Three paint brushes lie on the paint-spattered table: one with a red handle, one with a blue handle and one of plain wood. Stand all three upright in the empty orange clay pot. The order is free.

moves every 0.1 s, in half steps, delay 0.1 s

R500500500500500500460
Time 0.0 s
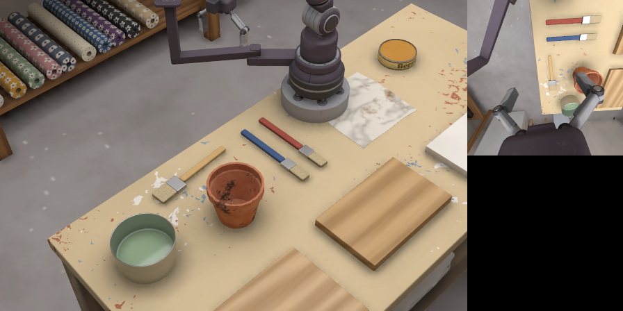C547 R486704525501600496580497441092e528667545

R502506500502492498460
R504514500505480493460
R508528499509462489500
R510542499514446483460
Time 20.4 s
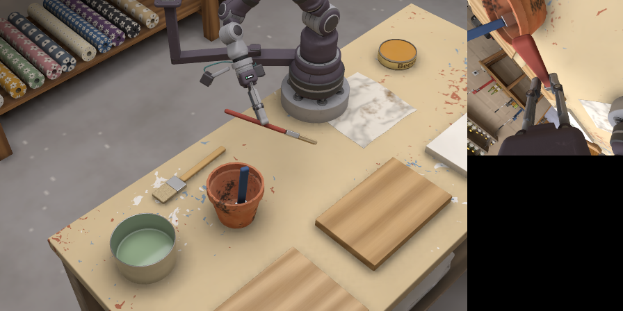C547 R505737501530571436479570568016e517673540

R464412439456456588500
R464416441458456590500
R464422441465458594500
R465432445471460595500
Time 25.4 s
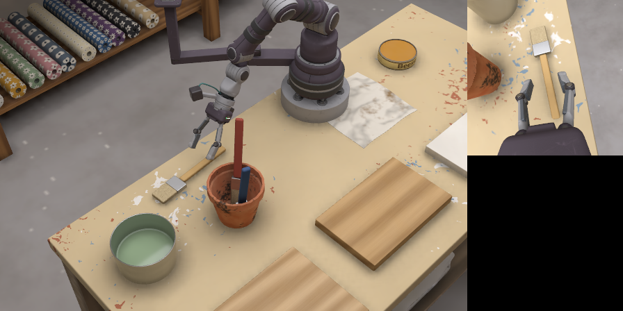C547 R472761502455577454428500570044e516684525

hold
R500516500
R500532500
R500546500
R502548500
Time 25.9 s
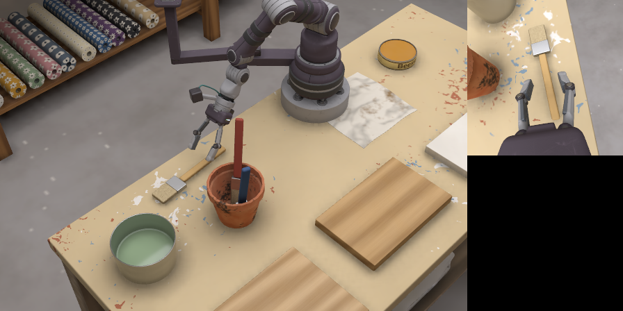C547 R472763502455577454428500570044e515686524

R502538500
R502528500
R500516500
hold
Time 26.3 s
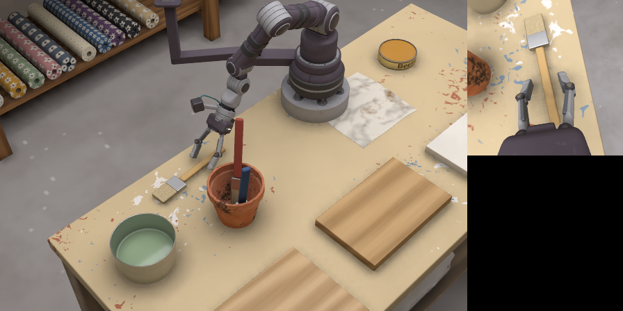C547 R472770502455577454428500570044e512691522

hold
R500500500500500500460
R500500500500500500460
R500500500500500500460
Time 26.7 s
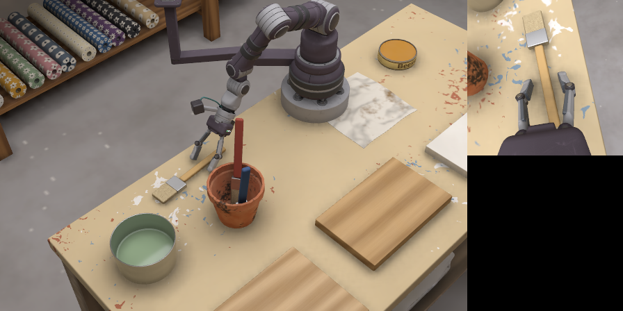C547 R472771502455577454428500570044e512692522

R500500500500500500460
hold
hold
hold
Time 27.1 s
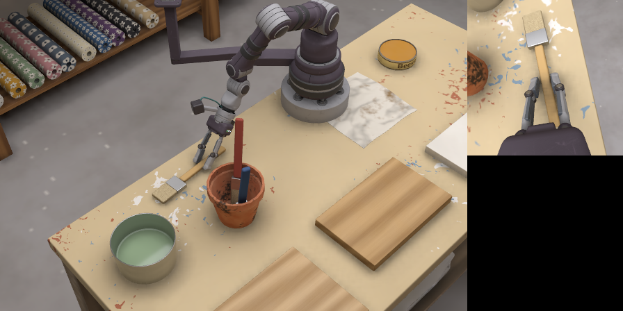C547 R472771502455577454428500570017e512692522

hold
hold
hold
R500480502
R500458500502498502500
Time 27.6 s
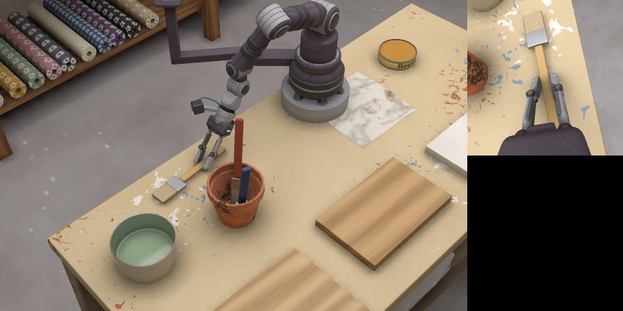C547 R472771502455577454428500570016e512692522

R495436488515482509500
R489426473530460519500
R484416457545442532500
R483408447554430539500
